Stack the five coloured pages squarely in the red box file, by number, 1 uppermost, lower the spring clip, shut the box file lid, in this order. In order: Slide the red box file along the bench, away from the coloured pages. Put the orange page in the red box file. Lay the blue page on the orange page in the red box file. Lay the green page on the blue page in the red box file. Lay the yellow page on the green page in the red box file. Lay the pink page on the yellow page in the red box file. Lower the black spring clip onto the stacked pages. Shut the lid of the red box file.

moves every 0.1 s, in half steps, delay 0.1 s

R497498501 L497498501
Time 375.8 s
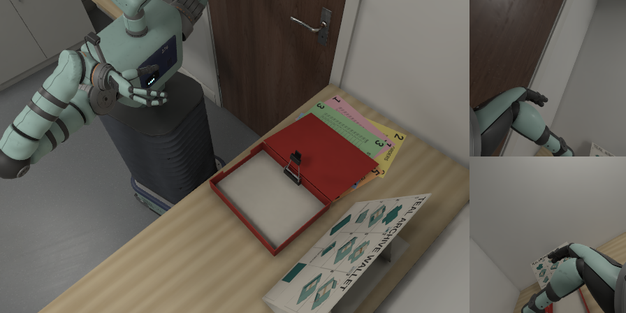C556 R444649404593518531531502405081t513490603i518589604m503590605e347678373 L526637517520522405405530487081t513510603i518411604m503411605e474682609

R498492499504498500500 L496506509498500499500
R499482497510496497500 L496518520495502496500
R501468496519494496500 L493534534490506492500
R505458493526490495500 L491550546487510490500
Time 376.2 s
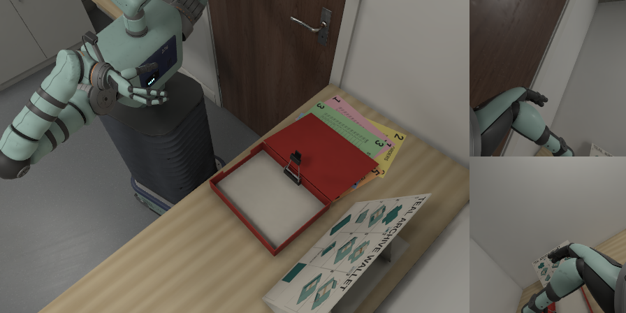C556 R444646404593515534533507406081t513490603i518589604m503590605e347678373 L526641520520519404406532487081t513510603i518411604m503411605e472685610

R505450491530488495500 L491558546483510489500
R504444489533488493500 L489558534478512489500
R503440486534490490500 L485552516476516491500
R499436485532490489500 L484544498476518491500
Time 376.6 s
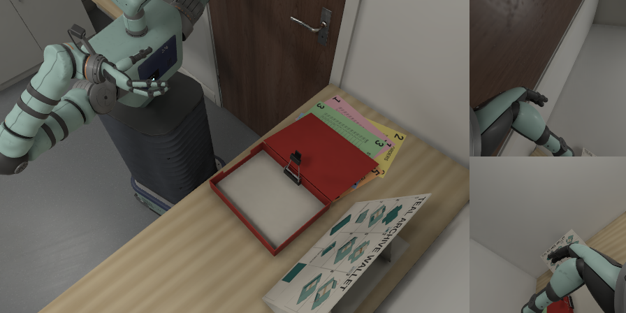C556 R446633401589500545543530415081t513490603i518589604m503590605e348673374 L523654528510501401408538491081t513510603i518411604m503411605e460710613

R496434483531490486500 L481536484476518489500
R494434483532490484500 L480528473476520489500
R491436479532490484500 L483528466479520492500
R489438479532490484500 L486534460483518493500
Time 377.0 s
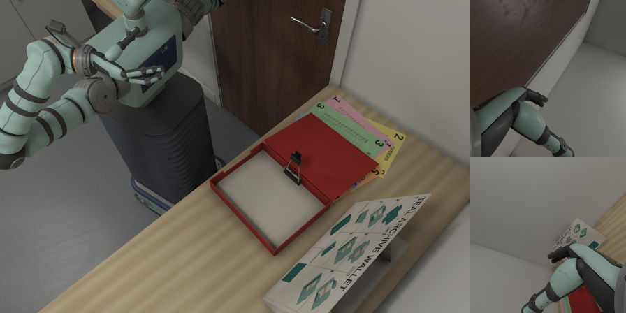C556 R445618397584479550553544428081t513490603i518589604m503590605e348670375 L519662523495482402410544496081t513510603i518411604m503411605e462727606

R490448477532490484500 L491544456491516496500
R490466475532490484500 L497556452501512503500
R495486474532490484500 L503564454509508505500
R498502473533490487500 L509570456512504507500
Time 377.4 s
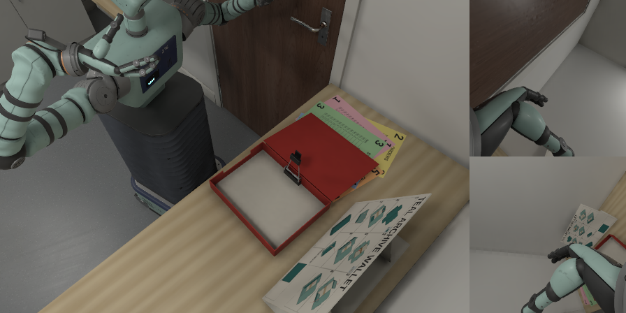C556 R444610393578461549563553443081t513490603i518589604m503590605e348670374 L519672514487479403410544503081t513510603i518411604m503411605e465738598

R499516474533488492500 L509574456516500508500
R501524475533488492500 L507574455516500508500
R501526475532488489500 L502570451517504507500
R501528475531488491500 L497568447517506505500
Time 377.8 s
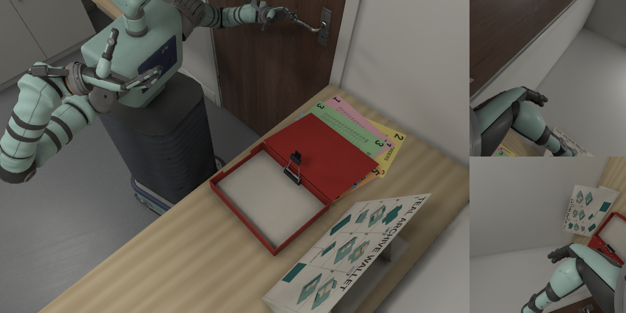C556 R444615385569441542572560466081t513490603i518589604m503590605e351683370 L520691502486490402408538509081t513510603i518411604m503411605e465742595

R503530475533488492500 L489564444516508504500e514514482
R502530477533488492500 L484560442516510502500e515522473
R500528478531488491500 L481554439516510502500e517528462
R499530480532488489500 L477548433514508501500e517536451
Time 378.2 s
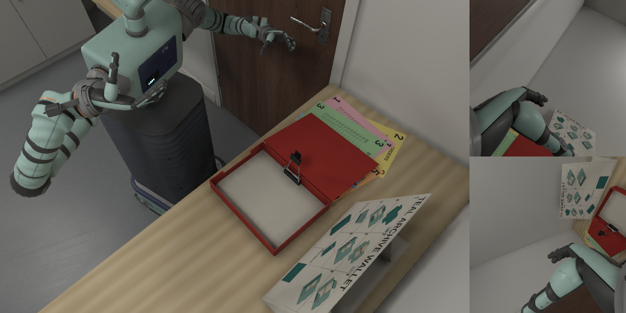C556 R445621380562429532578561486081t513490603i518589604m503590605e354693368 L518704490480499402408535519081t513510603i518411604m503411605e467745591

R499534480532486489500e510560502 L474540428514508501500e516544437
R498536478531486491500e509560505 L471532425514508501500e516546427
R497532480531488491500e512558507 L470526422517506500500e516542420
R498528484531488491500 L468520421517506500500e516536416
